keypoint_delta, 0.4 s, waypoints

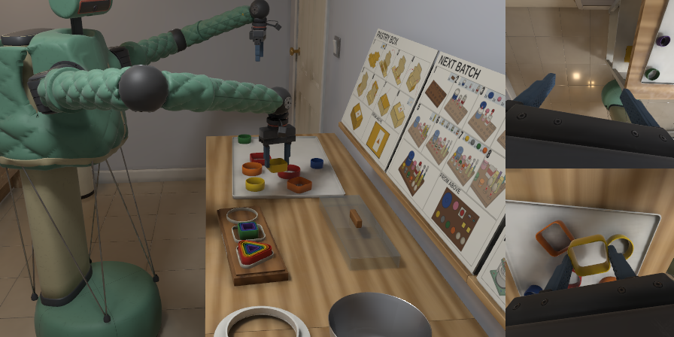R 80 602 1534, 1 100 0, -94 1 -35, 58. L 31 390 2331, 0 100 0, -14 0 -99, 110. Base. Camera 704, 0 38 93, 100 0 0

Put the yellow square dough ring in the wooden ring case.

R461500350492500492507500508 L500500500 B500500500
